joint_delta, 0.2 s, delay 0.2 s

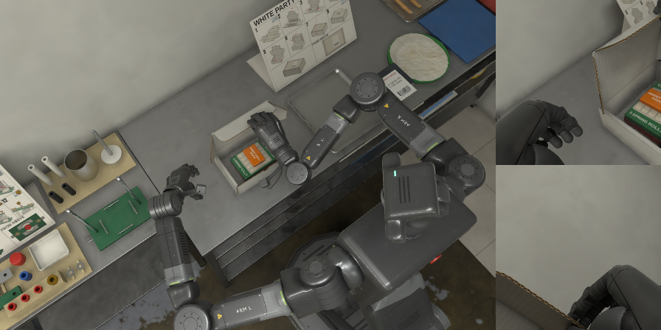R joints 93 2 -114 104 -6 -106 113, 525 71 1079, 88 -2 -48, 48 -1 88, 0, tips 15 39 124, 21 51 125, 4 52 125, -13 51 122, -27 54 109. L joints 51 68 -43 97 95 -61 3, 487 314 1003, -10 -33 -94, -93 38 -4, 64, tips 15 -7 124, 21 -86 125, 4 -86 126, -12 -86 121, -28 -89 109. Torso joints 323. Base. Camera -43 423 2261, 36 -20 -91, -58 -81 -5

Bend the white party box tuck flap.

R400494480452340469485500t501512495i500495498m501493497r501495498l499500500 L498499499498500502498501t500500500i500500500m500500500r500500500l500500500 T502 B500500500
